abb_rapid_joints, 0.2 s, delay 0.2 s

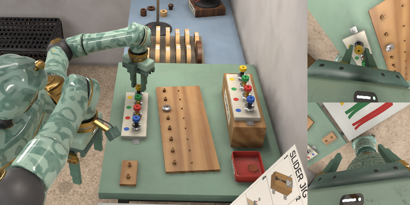R joints 148 8 -86 107 164 -106 133, 348 32 231, 0 0 -100, 0 -100 0, 110. L joints -56 59 91 114 139 -136 116, 273 588 70, 0 0 -100, 95 -31 0, 34. Torso joints 158. Base. Camera 746 -656 1014, -25 75 -61, 95 32 1
T_ROB_R: MoveAbsJ [147.5,8.1,-86.1,106.7,163.7,-105.9,132.6], vmax, fine, tool0;
T_ROB_R: g_MoveTo 110.0;
T_ROB_L: MoveAbsJ [-55.9,59.5,90.8,113.8,139.3,-135.8,115.9], vmax, fine, tool0;
T_ROB_L: g_MoveTo 33.5;
Set_torso [157.5];
Set_base [0.0,0.0,0.0];

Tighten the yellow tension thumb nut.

T_ROB_R: MoveAbsJ [147.7,8.1,-86.0,106.7,163.8,-105.9,132.6], vmax, fine, tool0;
T_ROB_L: MoveAbsJ [-55.8,59.5,91.0,113.8,139.9,-136.5,137.5], vmax, fine, tool0;
T_ROB_L: g_MoveTo 9.5;
Set_base [0.2,0.0,0.0];
